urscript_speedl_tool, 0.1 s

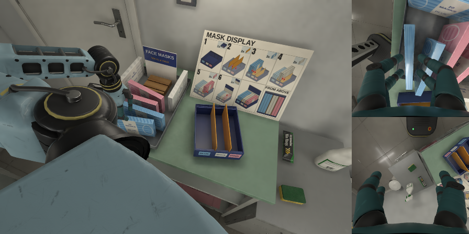R 407 235 40, 0 100 0, -62 0 78, 112, tips 19 -66 131, 19 66 131, -19 66 131, -19 -66 131. L -195 507 383, 0 100 0, 18 0 98, 28, tips 19 22 131, 19 -22 131, -19 -22 131, -19 22 131. Base. Head 51 54. Camera 640, 0 81 58, 100 0 0

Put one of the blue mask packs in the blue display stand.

speedl(in_tool([0.000, 0.000, 0.000, 0.00, 0.00, 0.00]), a=5) # right
rq_move(0) # right
set_thumb([0.000, 0.000, 0.000]) # right
set_index([0.000, 0.000, 0.000]) # right
set_middle([0.000, 0.000, 0.000]) # right
set_ring([0.000, 0.000, 0.000]) # right
speedl(in_tool([-0.002, -0.007, 0.095, 0.00, 0.00, 0.00]), a=5) # left
rq_move(192) # left
set_thumb([0.000, 0.000, 0.000]) # left
set_index([0.000, 0.000, 0.000]) # left
set_middle([0.000, 0.000, 0.000]) # left
set_ring([0.000, 0.000, 0.000]) # left
set_base([0.000, 0.000, 0.00])
set_head([0.00, 0.00])
